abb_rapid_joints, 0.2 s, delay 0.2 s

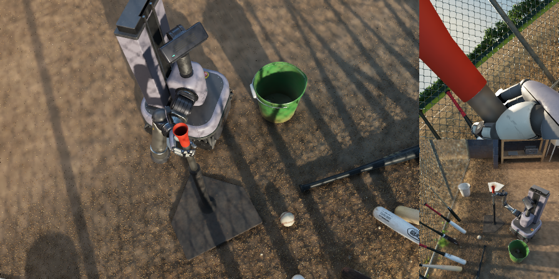R joints 155 88 105 102 -130 -90 108, 304 -492 728, 100 -1 2, -1 -100 0, 4, tips 13 31 105, 18 52 105, 3 43 106, -11 46 103. Torso joints 16. Camera 696 -1018 2029, -23 39 -89, 94 33 -10
MoveAbsJ [154.7,87.6,105.2,102.4,-129.9,-90.3,108.3], vmax, fine, tool0;
g_MoveTo 4.3;
Set_thumb [12.6,30.9,105.2];
Set_index [17.6,52.2,105.2];
Set_middle [3.2,43.3,105.9];
Set_ring [-10.9,46.5,103.3];
Set_torso [16.0];

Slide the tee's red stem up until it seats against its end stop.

MoveAbsJ [155.3,85.2,105.5,99.8,-130.4,-90.9,107.6], vmax, fine, tool0;
g_MoveTo 0.0;
Set_thumb [17.1,62.7,86.9];
Set_index [16.6,34.2,98.1];
Set_middle [4.2,34.0,100.0];
Set_ring [-10.0,40.6,100.1];
